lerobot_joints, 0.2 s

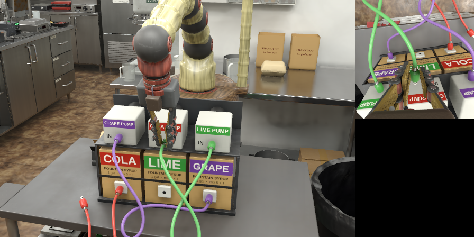R joints -6 53 6 43 2 93 6, 759 91 266, -28 0 -96, 0 -100 0, 20. Torso joints 293. Base. Camera 1619 381 697, -89 -26 -38, -29 96 0
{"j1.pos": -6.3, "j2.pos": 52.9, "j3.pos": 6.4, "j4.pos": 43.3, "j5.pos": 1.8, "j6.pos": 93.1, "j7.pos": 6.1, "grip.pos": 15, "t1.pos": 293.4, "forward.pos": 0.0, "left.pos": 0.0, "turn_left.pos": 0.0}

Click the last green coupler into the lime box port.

{"j1.pos": -5.8, "j2.pos": 57.5, "j3.pos": 6.7, "j4.pos": 41.1, "j5.pos": 1.1, "j6.pos": 92.4, "j7.pos": 2.7, "grip.pos": 0, "t1.pos": 293.3, "forward.pos": 0.1, "left.pos": -0.3, "turn_left.pos": 0.0}
